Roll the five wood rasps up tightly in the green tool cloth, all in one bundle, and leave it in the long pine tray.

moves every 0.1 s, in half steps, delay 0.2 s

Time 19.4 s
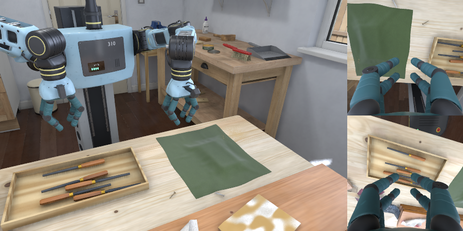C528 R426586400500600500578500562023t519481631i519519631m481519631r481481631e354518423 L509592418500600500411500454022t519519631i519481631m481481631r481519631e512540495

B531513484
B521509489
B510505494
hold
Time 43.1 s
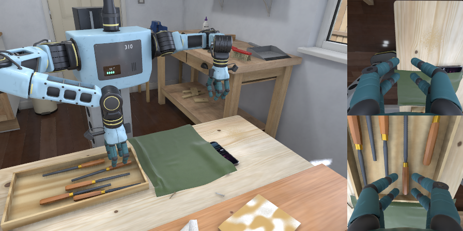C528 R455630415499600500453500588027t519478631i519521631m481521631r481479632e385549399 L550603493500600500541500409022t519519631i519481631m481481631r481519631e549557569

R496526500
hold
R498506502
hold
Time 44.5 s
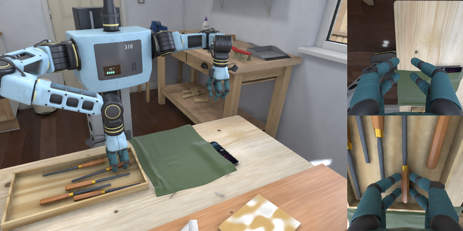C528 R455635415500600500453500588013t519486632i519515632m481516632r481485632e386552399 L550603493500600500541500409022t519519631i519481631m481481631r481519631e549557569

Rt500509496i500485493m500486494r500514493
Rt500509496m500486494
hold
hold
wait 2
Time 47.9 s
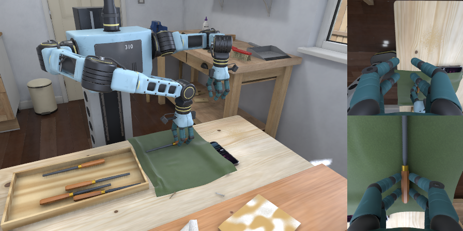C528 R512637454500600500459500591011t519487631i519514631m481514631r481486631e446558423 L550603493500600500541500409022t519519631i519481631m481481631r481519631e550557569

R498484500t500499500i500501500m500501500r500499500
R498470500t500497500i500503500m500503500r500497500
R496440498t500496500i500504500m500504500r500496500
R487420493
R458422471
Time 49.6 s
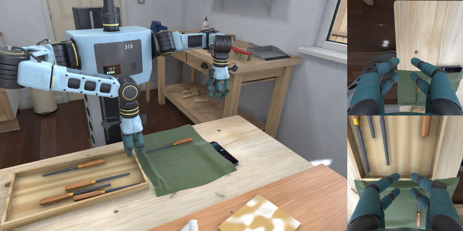C528 R465623418501600500461501592021t519482631i519519632m481519631r481481631e397546399 L550603493500600500541500409022t519519631i519481631m481481631r481519631e549557569

R365504401500502502500e361514535
R365504401
R372506407500502504500
R403504433
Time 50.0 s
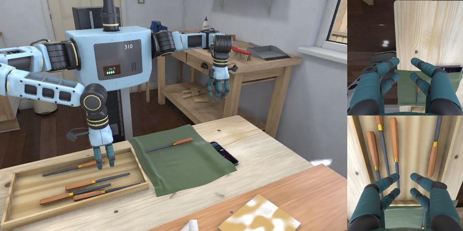C528 R445623403501600500462500592021t519482631i519519632m481519631r481481631e373548402 L550603493500600500541500409022t519519631i519481631m481481631r481519631e549557569

R443504460
hold
hold
hold
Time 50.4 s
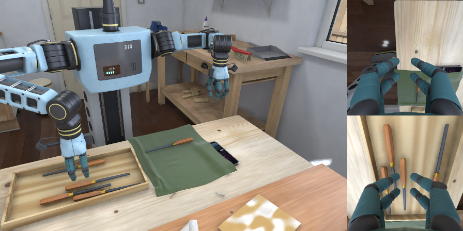C528 R431624392500600501462500593021t519482631i519519632m481519631r481481631e358551408 L550603493500600500541500409022t519519631i519481631m481481631r481519631e549557569

hold
R498520500t500499500i500501500r500499500
R500538500500496500500
R500548500
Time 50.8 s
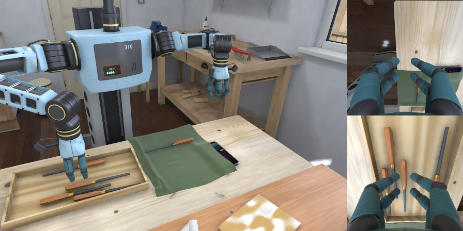C528 R430624392500600500462500593021t519482631i519519632m481519631r481481631e358551408 L550603493500600500541500409022t519519631i519481631m481481631r481519631e550557569

R498546500
R498540500
R498536502498500498500
R498526502
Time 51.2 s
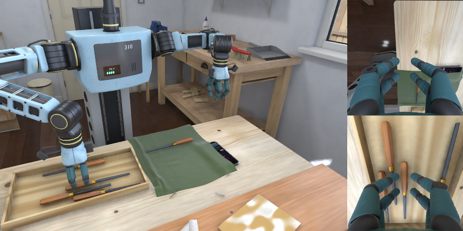C528 R430631392499600501461499592023t519481631i519519632m481519631r481480631e360552407 L550603493500600500541500409022t519519631i519481631m481481631r481519631e549557569

hold
hold
hold
hold
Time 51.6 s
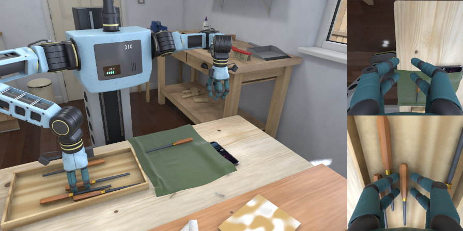C528 R430635392500600500461500592023t519481631i519519632m481519631r481480631e360554407 L550603493500600500541500409022t519519631i519481631m481481631r481519631e549557569

Rt500505500i500494500m500494500r500506500
hold
R500500500t500505500i500494500m500494500
Rt500505500i500493500m500494500r500506500
Rt500503499i500495498m500495498r500505498
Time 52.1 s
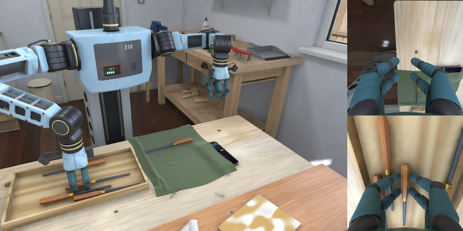C528 R430635392500600500461500592015t519484631i519516632m481515632r481484632e360554407 L550603493500600500541500409022t519519631i519481631m481481631r481519631e550557569

Rt500505498i500490496m500491496r500509496
Rt500508496i500485493m500486493r500514493
Rr500514494
hold
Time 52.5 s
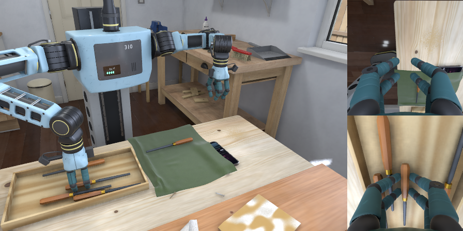C528 R431635392500600500461500592013t519486631i519514632m481514631r481485631e360554407 L550603493500600500541500409022t519519631i519481631m481481631r481519631e550557569

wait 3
R498492500
R498478500
R502454504
R507426507e497478504
R531418526e517470494
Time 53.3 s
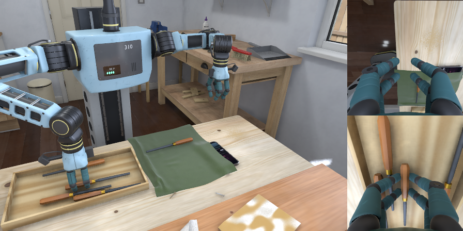C528 R430635392500600500461500592012t519486631i519514631m481513631r481486631e360554407 L550603493500600500541500409022t519519631i519481631m481481631r481519631e550557569

R568434550e554462477
R604462576e594468461
R626482592e628470457
R635494599502498500500
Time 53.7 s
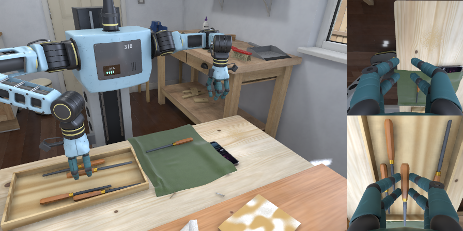C528 R435624395500600499461501592012t519486631i519514631m481513631r481486631e361550406 L550603493500600500541500409022t519519631i519481631m481481631r481519631e549557569

R637498600
R637498602
R637498602502498498500
R637500604
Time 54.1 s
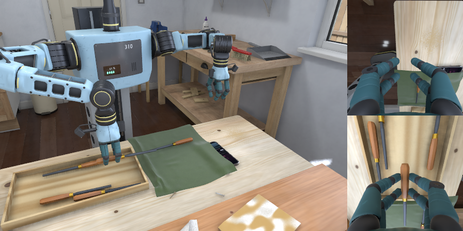C528 R455622408499600499460500592012t519486631i519514631m481513631r481486631e382545400 L550603493500600500541500409022t519519631i519481631m481481631r481519631e550557569

R637500604e658502527
R633508599
R622522592
R595546573
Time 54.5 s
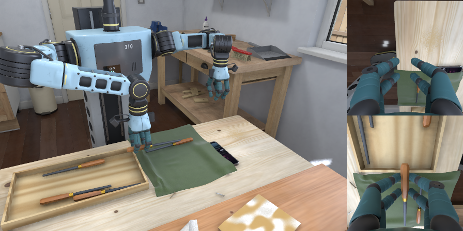C528 R476622424498600500460500591012t519486631i519514631m481513631r481486631e407545401 L550603493500600500541500409022t519519631i519481631m481481631r481519631e549557569

R558570547
R527578523500498496500
R509568507
R500546502
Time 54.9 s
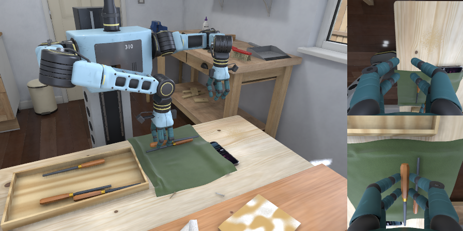C528 R493627436498600500459499591012t519486631i519514631m481513631r481486631e427549407 L551603493500600500541500409022t519519631i519481631m481481631r481519631e549557569

R498526500
R498510500
hold
hold
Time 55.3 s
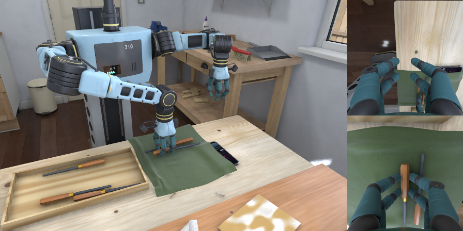C528 R494636437500600500459500591012t519486631i519514631m481513631r481486631e429554408 L550603493500600500541500409022t519519631i519481631m481481631r481519631e549557569

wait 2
Rt500504499i500493498m500493498r500507498
R498496500t500499500i500501500m500501500r500501500
R498484500t500498500i500502500m500502500r500498500
R498466500t500496500i500504500m500504500r500496500
R494436497
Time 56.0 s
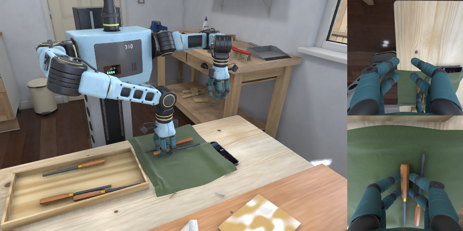C528 R494637437500600500459500591013t519485631i519514631m481514631r481485631e429554408 L550603493500600500541500409022t519519631i519481631m481481631r481519631e549557569

R482414488
R449422462500502500500m500502500
R412446434
R381474412
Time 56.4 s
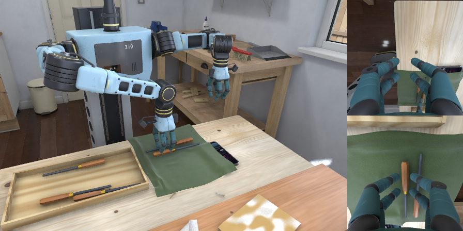C528 R494629437500600500459500591020t519482631i519518632m481517631r481482631e427550407 L550603493500600500541500409022t519519631i519481631m481481631r481519631e549557569

R365492399502504502500e352486461
R361500396e350492474
R359504396500504502500
R359504396
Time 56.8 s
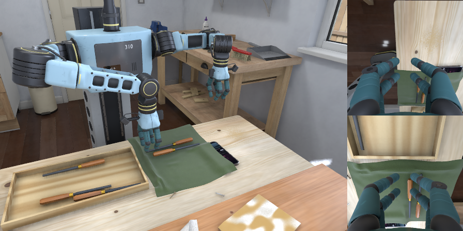C528 R479622425501600500460501592021t519481631i519518632m481519631r481481631e409546401 L550603493500600500541500409022t519519631i519481631m481481631r481519631e549557569

R357506396500504502500
R358504394
R356506394500504502500
R357506396
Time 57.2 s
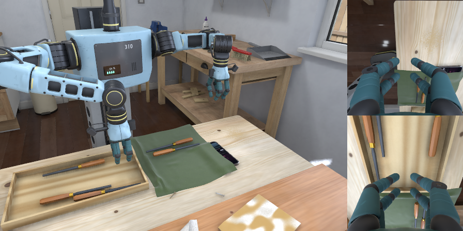C528 R457623408501600500461500592021t519481631i519518632m481519631r481481631e384546400 L550603493500600500541500409022t519519631i519481631m481481631r481519631e549557569

R357506396498504502500e389518549
R357506396
R365506399
R399504427
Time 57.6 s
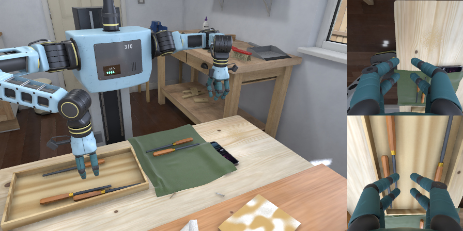C528 R436623392501600501463500593021t519481631i519518632m481519631r481481631e362550406 L550603493500600500541500409022t519519631i519481631m481481631r481519631e549557569

hold
hold
R491500495
hold
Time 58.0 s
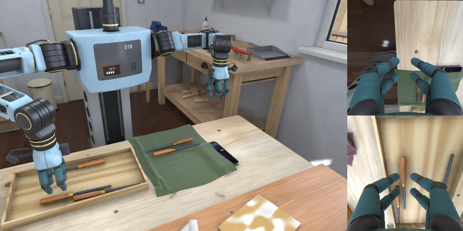C528 R419624379501600500464500593021t519481631i519518632m481519631r481481631e351553413 L550603493500600500541500409022t519519631i519481631m481481631r481519631e550557569

hold
R500520500t500497500i500503500m500503500r500497500
R502538498500498500500
R504548498
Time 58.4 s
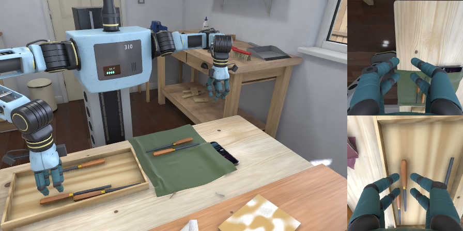C528 R418624378500600500464500593021t519481631i519518632m481519631r481481631e351553413 L550603493500600500541500409022t519519631i519481631m481481631r481519631e550557569

R502546500
R500542500
R498536502
R498526502
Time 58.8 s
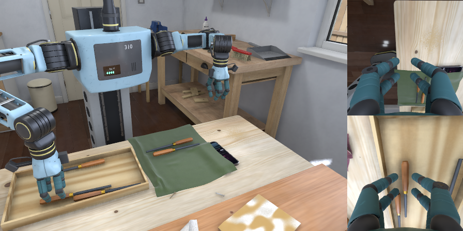C528 R418630378500600500463500593027t519478631i519521632m481521631r481479631e353554411 L550603493500600500541500409022t519519631i519481631m481481631r481519631e550557569

hold
hold
hold
hold
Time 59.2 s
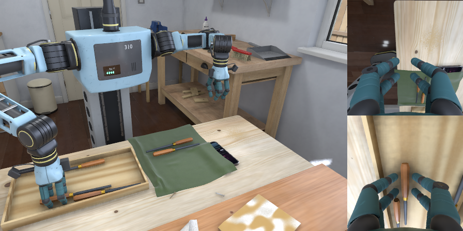C528 R418635378500600500463500593027t519478631i519521632m481522631r481478631e354554411 L550603493500600500541500409022t519519631i519481631m481481631r481519631e549557569

Rt500505500i500494500m500494500r500506500
hold
R500500500t500505500i500494500
Rt500505500i500494500m500494500r500506500
Rt500505500i500494500m500494500r500506500
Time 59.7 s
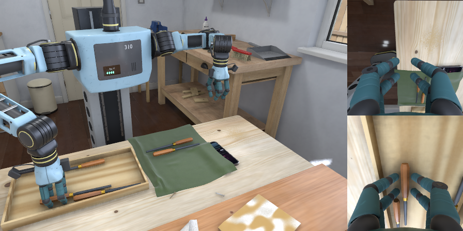C528 R418635378500600500463500593021t519482631i519518632m481518631r481482631e354554411 L550603493500600500541500409022t519519631i519481631m481481631r481519631e549557569

Rt500505500i500494500m500494500r500506500
Rt500502499i500495498m500495498r500504498
Rt500505497i500490495m500491495r500509495
Rt500508496i500485493m500486493r500514493
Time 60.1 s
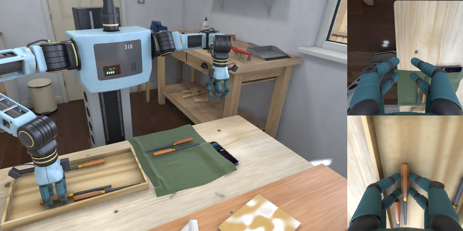C528 R418635378500600500463500593014t519485632i519515632m481515632r481485632e354554411 L550603493500600500541500409022t519519631i519481631m481481631r481519631e550557569

hold
R498500502
hold
hold
hold
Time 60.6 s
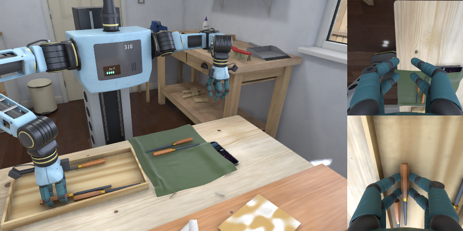C528 R418636378500600500463500593012t519486631i519514631m481514631r481486631e354554410 L550603493500600500541500409022t519519631i519481631m481481631r481519631e550557569

R498492502
R498478502
R504452503
R511422509
R539418526
R577436551500498502500e539472475
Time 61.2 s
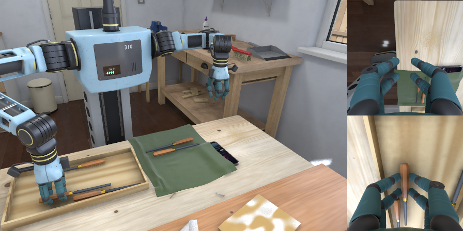C528 R418633378500600500463500593012t519486631i519514631m481514631r481486631e353554411 L550603493500600500541500409022t519519631i519481631m481481631r481519631e549557569

R611462573e573466457
R633482587e603466447
R642492594500498500500e619468450
R645498598e631476454
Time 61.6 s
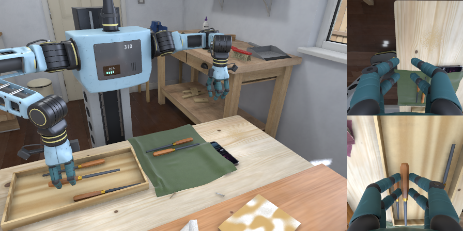C528 R428622384500600500463500593012t519486631i519514631m481514631r481486631e357551408 L550603493500600500541500409022t519519631i519481631m481481631r481519631e550557569

R645500600502496498500e639482463
R645500598e648486474
R645500598e656490487
R645500598502498498500
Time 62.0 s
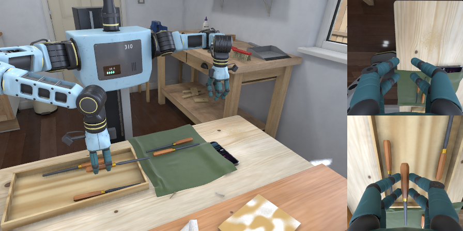C528 R450621398499600499462500592012t519486631i519514631m481514631r481486631e377546401 L550603493500600500541500409022t519519631i519481631m481481631r481519631e550557569

R645500600
R645500600
R640506596500498496500
R629520589
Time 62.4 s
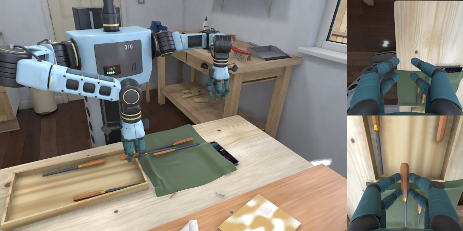C528 R473622413498600500460499592012t519486631i519514631m481514631r481486631e401545400 L550603493500600500541500409022t519519631i519481631m481481631r481519631e549557569

R603542570500498496500
R564570545
R531580523
R509570507
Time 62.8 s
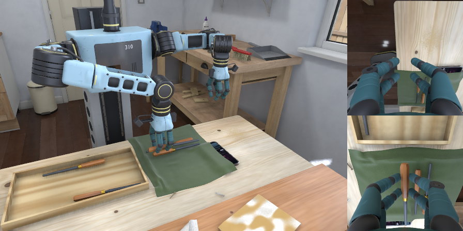C528 R494624426498600500459500591012t519486631i519514631m481514631r481486631e424548406 L551603493500600500541500409022t519519631i519481631m481481631r481519631e549557569

R502548502
R498526500
hold
hold
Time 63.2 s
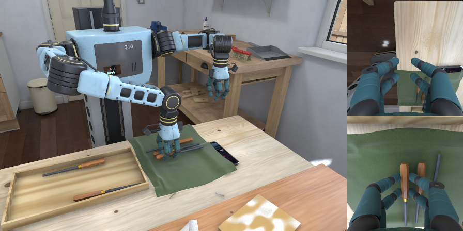C528 R498635429499600500459500591012t519486631i519514631m481513631r481486631e429554408 L550603493500600500541500409022t519519631i519481631m481481631r481519631e550557569

hold
hold
Rt500506498i500490497m500491497r500510497
R498496500t500502499i500497499m500497499r500503499
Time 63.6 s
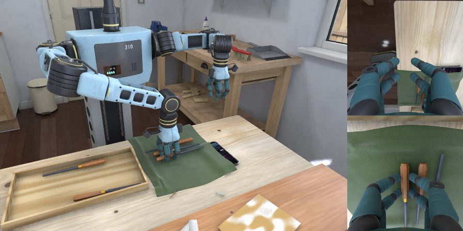C528 R498637429500600500459500591012t519486631i519514631m481513631r481486631e429555408 L550603493500600500541500409022t519519631i519481631m481481631r481519631e549557569

R498484500t500499500i500501500m500501500r500499500
R498466500t500497500i500503500m500503500r500497500
R492438499t500497500r500497500
R479416496
R438424489i500502500m500502500r500498500e441448475
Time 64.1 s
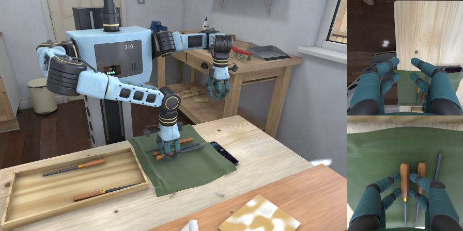C528 R498634429500600500459500591017t519484631i519516632m481516631r481484631e429554408 L550603493500600500541500409022t519519631i519481631m481481631r481519631e549557569

R393446481e401452461
R354474475502502500500
R336492473502502502500t500499500m500501500r500499500
R327502472502504502500
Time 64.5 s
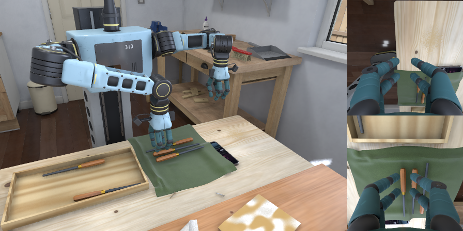C528 R488623427501600499459501591020t519482631i519518632m481518631r481482631e421547405 L551603493500600500541500409022t519519631i519481631m481481631r481519631e549557569

R326506472
R326506472500504502500
R326506472e322510523
R326506472500504504500
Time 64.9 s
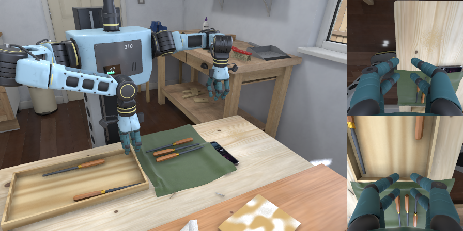C528 R462623422501600500461501592021t519481631i519518632m481518631r481482631e396544399 L550603493500600500541500409022t519519631i519481631m481481631r481519631e549557569

R334508475
R379506484
R429504494
hold
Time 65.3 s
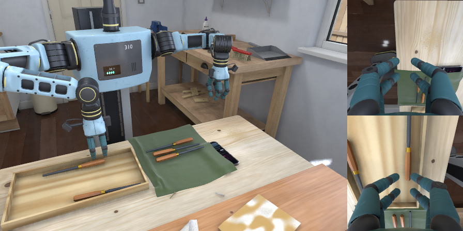C528 R436624418501600500463501593021t519481631i519518632m481518631r481481631e366547404 L550603493500600500541500409022t519519631i519481631m481481631r481519631e549558569

hold
hold
hold
hold
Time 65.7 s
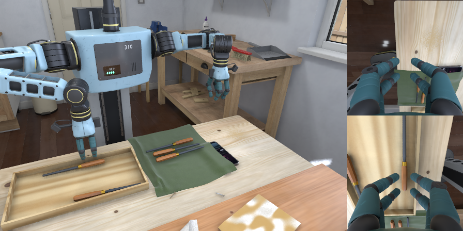C528 R430624417500600500463500593021t519481631i519518632m481518631r481481631e356550409 L550603493500600500541500409022t519519631i519481631m481481631r481519631e550557569

hold
R502520498t500499500i500501499m500501500r500499500
R503540496
R504548498
R502546500i500501500m500501500e511522491
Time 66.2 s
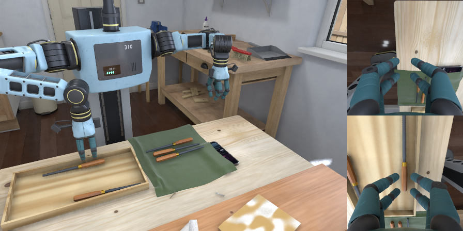C528 R430625417500600500463500593022t519481631i519519631m481519631r481481631e357550409 L550603493500600500541500409022t519519631i519481631m481481631r481519631e550557569

R500540500e505518493
R498536500
R498526500
hold
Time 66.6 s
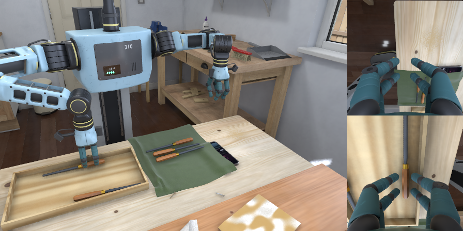C528 R431633417499600500463500593023t519480631i519520631m481520631r481481631e359553407 L550603493500600500541500409022t519519631i519481631m481481631r481519631e550557569

hold
Ri500503501
Rm500502501
Ri500504501m500503501
Rt500504500i500498501m500497501r500505500
Ri500497501
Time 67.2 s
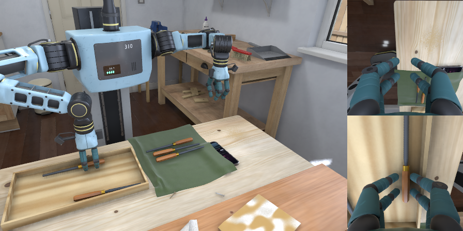C528 R431635416499600500463500593021t519480631i519517630m481518631r481481631e360554407 L550603493500600500541500409022t519519631i519481631m481481631r481519631e549557569

R498504502t500504500i500497501m500496500r500505500
Rt500504500i500496500m500495500r500505500
Rt500504500i500498500m500499500r500501500
Rt500501500m500498499r500503499
